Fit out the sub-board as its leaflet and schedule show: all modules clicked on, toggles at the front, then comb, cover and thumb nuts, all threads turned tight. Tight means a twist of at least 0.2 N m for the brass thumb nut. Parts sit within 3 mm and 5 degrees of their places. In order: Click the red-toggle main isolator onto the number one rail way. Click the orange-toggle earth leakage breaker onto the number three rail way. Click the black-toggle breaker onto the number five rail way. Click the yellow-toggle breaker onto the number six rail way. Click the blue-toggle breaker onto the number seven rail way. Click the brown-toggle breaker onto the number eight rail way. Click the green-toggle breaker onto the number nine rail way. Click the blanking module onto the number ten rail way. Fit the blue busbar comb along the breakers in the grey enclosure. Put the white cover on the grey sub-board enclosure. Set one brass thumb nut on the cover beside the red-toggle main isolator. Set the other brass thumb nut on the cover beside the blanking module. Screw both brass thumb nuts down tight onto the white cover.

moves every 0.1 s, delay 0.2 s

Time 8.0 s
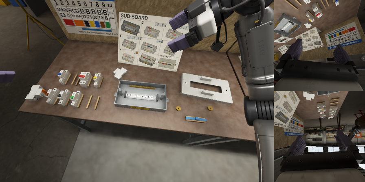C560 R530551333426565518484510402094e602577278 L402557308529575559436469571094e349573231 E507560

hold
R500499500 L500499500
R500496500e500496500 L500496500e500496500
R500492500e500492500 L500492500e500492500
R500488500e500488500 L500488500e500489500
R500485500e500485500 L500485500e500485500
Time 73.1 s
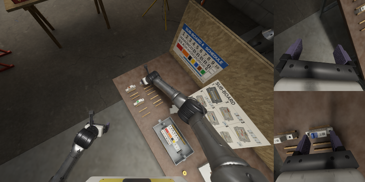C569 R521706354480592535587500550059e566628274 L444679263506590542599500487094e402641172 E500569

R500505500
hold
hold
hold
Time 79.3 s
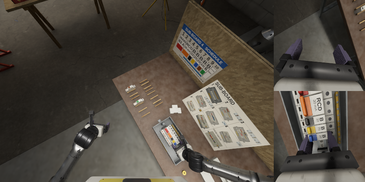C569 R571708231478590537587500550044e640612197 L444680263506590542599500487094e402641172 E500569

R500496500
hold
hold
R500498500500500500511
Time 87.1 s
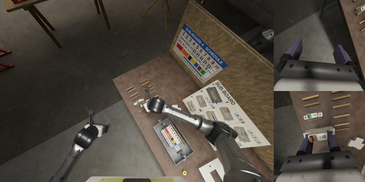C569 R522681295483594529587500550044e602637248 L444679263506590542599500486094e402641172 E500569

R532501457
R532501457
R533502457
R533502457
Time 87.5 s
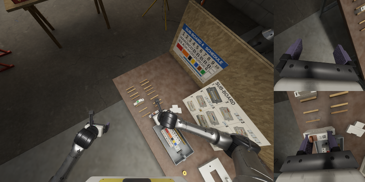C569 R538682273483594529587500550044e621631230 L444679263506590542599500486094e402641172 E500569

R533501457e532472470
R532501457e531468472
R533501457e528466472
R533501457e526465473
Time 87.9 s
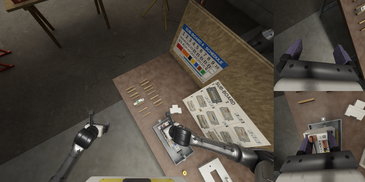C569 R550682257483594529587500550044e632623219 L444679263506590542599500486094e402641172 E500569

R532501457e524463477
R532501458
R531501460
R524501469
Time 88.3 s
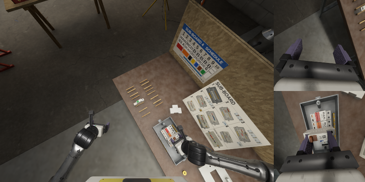C569 R564683238483594529587500550044e643608208 L444679263506590542599500486094e402641172 E500569

R516500478
R508500489
hold
hold
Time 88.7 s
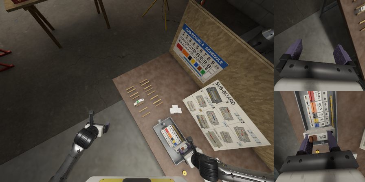C569 R574683226483594529587500550044e649595202 L444679263506590542599500486094e402641172 E500569

hold
hold
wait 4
R500512500501500501500
R500525501
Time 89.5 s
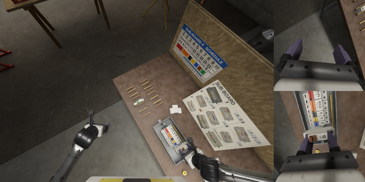C569 R574683226483594529587500550044e649595202 L444679263506590542599500487094e402641172 E500569

R500531501501500501500
R500531502501500500500
R500529501
R499526501
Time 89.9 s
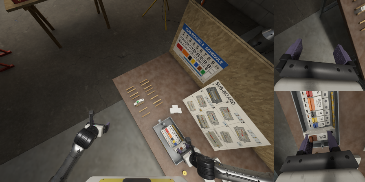C569 R574694227482594530587500550044e646602201 L444679263506590542599500487094e402641172 E500569

R499520501
R500515501
R500511500
R500508500
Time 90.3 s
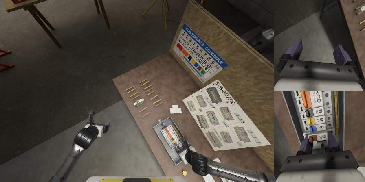C569 R573703227483594530587500550044e643608200 L444679263506590542599500487094e402641172 E500569

R500507501
R500507501
R499508501
R499508502
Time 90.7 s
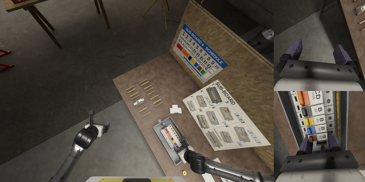C569 R573707227482594530587500550044e642610199 L444679263506590542599500487094e402641172 E500569

hold
R500507501
R500502500
R501497499
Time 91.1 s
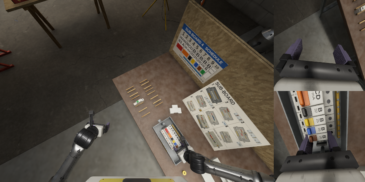C569 R573707227482593531587500550044e641610199 L444679263506590542599500487094e402641172 E500569

R501496499
hold
hold
R500498500500500500511
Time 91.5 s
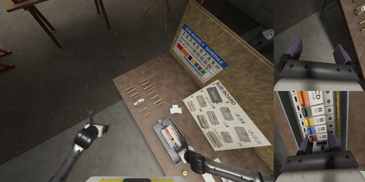C569 R573707227482594530587500550044e642610199 L444679263506590542599500487094e402641172 E500569

R500500500
hold
hold
hold
hold
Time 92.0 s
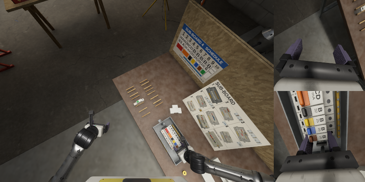C569 R573707227482594530587500550046e642610199 L444679263506590542599500487094e402641172 E500569

hold
hold
R500487500
R500473501500500500504e509483506
R497461505e511479509
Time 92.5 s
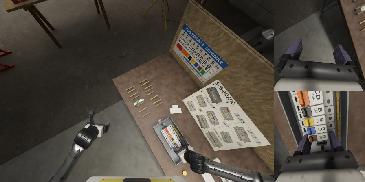C569 R573707227482594530587500550055e642610199 L444679263506590542599500487094e402641172 E500569

R491459512
R480473524
R470489536501500500500
R463498542501500501500
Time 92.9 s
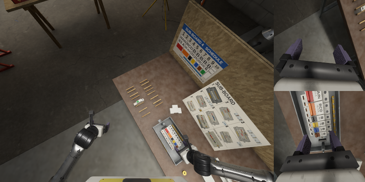C569 R571691231483594530587500550059e646603202 L444679263506590542599500487094e402641172 E500569

R463500543
R465500543501500501500
R465499543e473532528
R465499542e471530531
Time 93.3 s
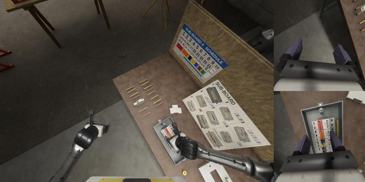C569 R556690248482593531587500550059e638616209 L444679263506590542599500487094e402641172 E500569

R465499543501500500500e469528531
R465499542e467525530
R465499542501500501500e466521531
R465499543e465518531
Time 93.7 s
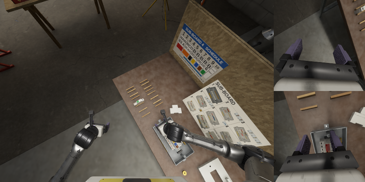C569 R541689267481593532587500550059e626629222 L444679263506590542599500487094e402641172 E500569

R465499543e464515531
R465499542501501500500e463512531
R464499542502500501500e462509531
R465499542e462507530
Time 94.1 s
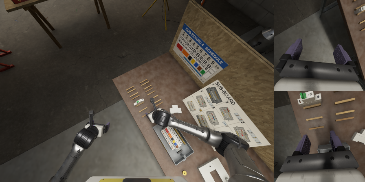C569 R524689288481592533587500550059e606639239 L444679263506590542599500487094e402641172 E500569

R467500540e463504528
R475508531e469503520
R485516519501501500500e479503510
R494514507
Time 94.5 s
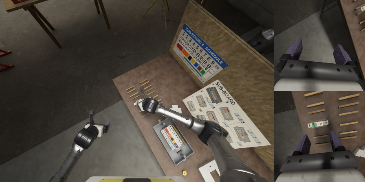C569 R511689303480592534587500550059e594640248 L444679263506590542599500487094e402641172 E500569

hold
hold
hold
hold
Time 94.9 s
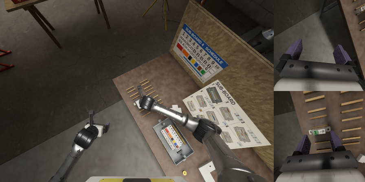C569 R508694306480592535587500549059e588641251 L444679263506590542599500487094e402641172 E500569

R500500500
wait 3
R499511500500499500500
R499523500
R499526499
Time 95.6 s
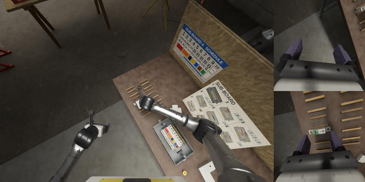C569 R508694306480591535587500549059e588641251 L444679263506590542599500487094e402641172 E500569

R500522499
R500520500
R500518500500500500470
R500511500
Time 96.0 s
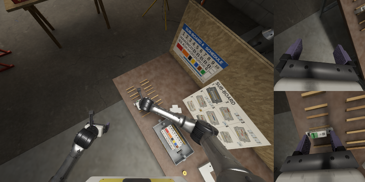C569 R508704306480592535587500550059e585643249 L444679263506590542599500487094e402641172 E500569

R500504500
hold
R500500500
hold
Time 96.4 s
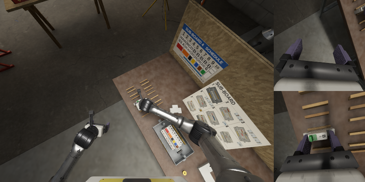C569 R508709306480592535587500550051e584644248 L444679263506590542599500487094e402641172 E500569

hold
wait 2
R500490500
R500478500
R500466501
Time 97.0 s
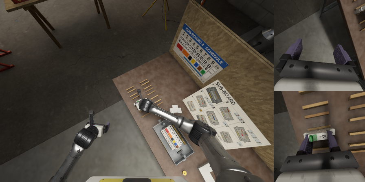C569 R508709306480591535587500550044e584644248 L444679263506590542599500487094e402641172 E500569

R500458501e512490510
R500456500
R500459500
R500468500
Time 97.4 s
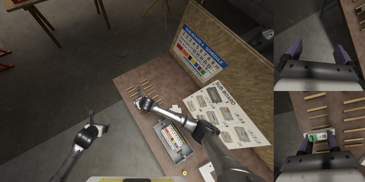C569 R508695306480591535587500550044e588642251 L444679263506590542599500486094e402641172 E500569

R500478501
R500488501
hold
hold
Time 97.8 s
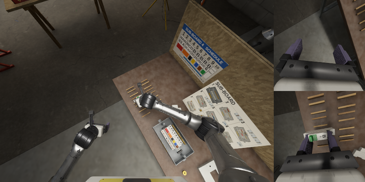C569 R508681306480592535587500550044e590639254 L444679263506590542599500486094e402641172 E500569

hold
B500500497
B500500490
B500500480
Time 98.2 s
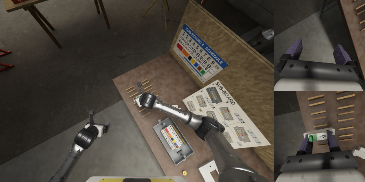C569 R508680306480592535587500550044e590639254 L444679263506590542599500487094e402641172 E500569

B500500469
B500500459
B500500449
B500500441
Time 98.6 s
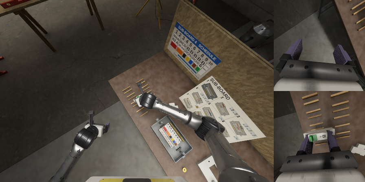C569 R508680306480592535587500550044e590639254 L444679263506590542599500487094e402641172 E500569

B500500434
B500500429
B499500424
B499501422
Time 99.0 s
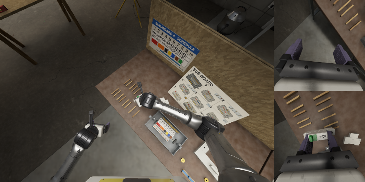C569 R508680306480592535587500550044e589639256 L444679263506590542599500487094e403641169 E500569

B500501420
B500500420
B500500422
B500500425
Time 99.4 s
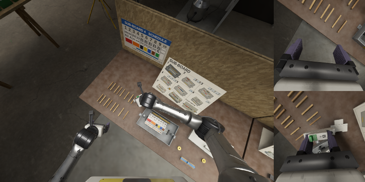C569 R508680306480592535587500550044e589639256 L443679263506590542599500487094e403641169 E500569

B500500430
B500500435
B499500443
B499500451
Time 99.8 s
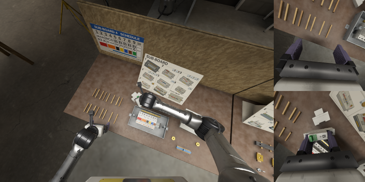C569 R508680306480592535587500550044e589639256 L444679263506590542599500487094e403641170 E500569

B500500461
B500500470
B500500481
B500500492
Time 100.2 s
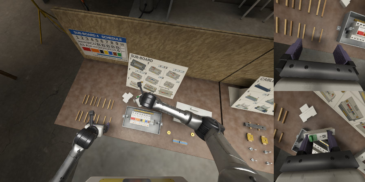C569 R508680306480592535587500550044e590639255 L444679263506590542599500487094e402641171 E500569

hold
hold
hold
hold
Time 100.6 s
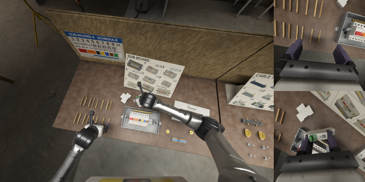C569 R508680306480592535587500550044e590639254 L444679263506590542599500487094e402641172 E500569

R505500491500494500500
R511501482500487500500
R515502476500484500500
R515502476500483500500
R514502476500482500500
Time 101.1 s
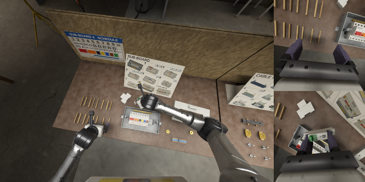C569 R510681302477592533582500558044e595638252 L444679263506590542599500486094e402641172 E500569

R515502476500482500500
R515502475500483500500
R515502475500483501500
R515502475500482500500
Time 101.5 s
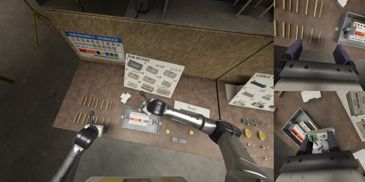C569 R517682291469592525561499579044e608633248 L444679263506590542599500486094e402641172 E500569

R515502475500482500500
R514502476499483500500
R515502476499483500500
R514501478500484500500
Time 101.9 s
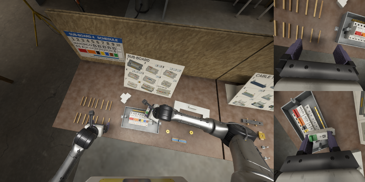C569 R523683280463591516538500592044e618627245 L444679263506590542599500486094e402641172 E500569

R512501481500487500500
R507501488500492500500
hold
hold
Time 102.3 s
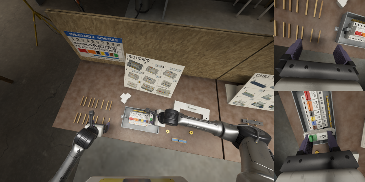C569 R529683271461592508520500598044e623623243 L444679263506590542599500486094e402641172 E500569

hold
hold
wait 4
R499512500500500501500
R499524500
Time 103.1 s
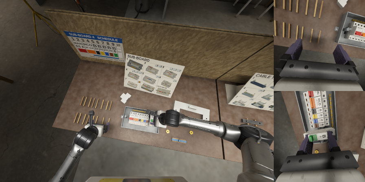C569 R529683270460592507517500599044e623623243 L444679263506590542599500487094e402641172 E500569

R498530499500500501500
R499530500
R499529501e491508500
R499526501
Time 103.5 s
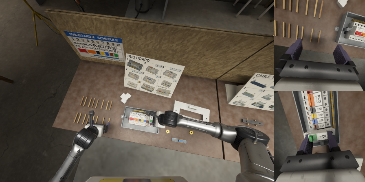C569 R529694270459591507517500599044e620627241 L444679263506590542599500487094e402641172 E500569

R499521501
R499516500
R499511500
R499507500
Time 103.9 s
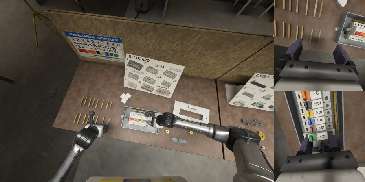C569 R528704271459591507517500599044e617629241 L444679263506590542599500487094e402641172 E500569

R499507500
R498507500
R498508500
R498509500500501500500
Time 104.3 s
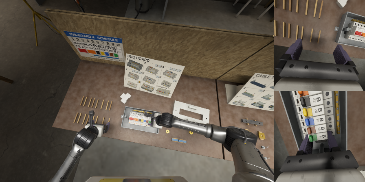C569 R528707271459591507517500599044e616631241 L444679263506590542599500487094e402641172 E500569

hold
R498507500
R499502500
R500497500
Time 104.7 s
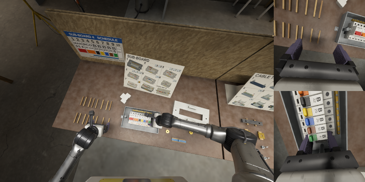C569 R528707271458590507517500599044e616631241 L444680263506590542599500487094e402641172 E500569

R501496500
hold
hold
R500498500500500500511
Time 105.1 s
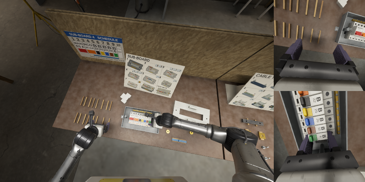C569 R528707271459591507517500598044e616631241 L444679263506590542599500487094e402641172 E500569

R500500500
hold
hold
hold
hold
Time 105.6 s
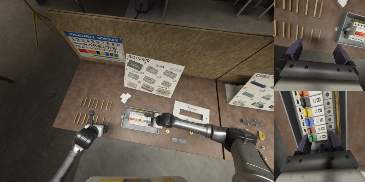C569 R528707271459591507517500599055e616631241 L444679263506590542599500487094e402641172 E500569

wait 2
R500488500
R500474500500500500538
R498462503500501500500
R494459507499502499500
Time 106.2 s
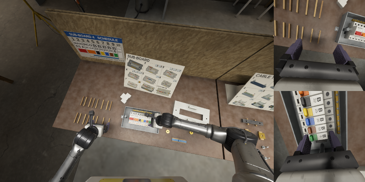C569 R528705270459591507517500599055e617630241 L444679263506590542599500487094e402641172 E500569

R481473518499505498500
R469490530498508496500
R463500536498510496500
R463502537498511496500
